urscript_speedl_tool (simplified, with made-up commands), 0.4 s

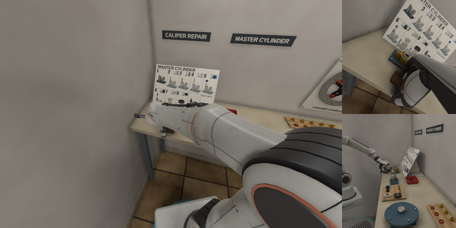R -23 563 509, 2 100 3, 31 -4 95, 17, tips 24 40 155, 24 93 157, 9 62 105, -14 57 94, -30 55 84. Camera 561, 0 65 76, 100 0 0

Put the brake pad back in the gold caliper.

speedl(in_tool([0.000, 0.000, 0.000, 0.00, 0.00, 0.00]), a=5)
rq_move(253)
set_thumb([0.000, 0.016, -0.007])
set_index([0.002, -0.017, -0.009])
set_middle([0.002, 0.000, -0.012])
set_ring([0.000, 0.000, -0.010])
set_little([0.001, 0.004, -0.007])
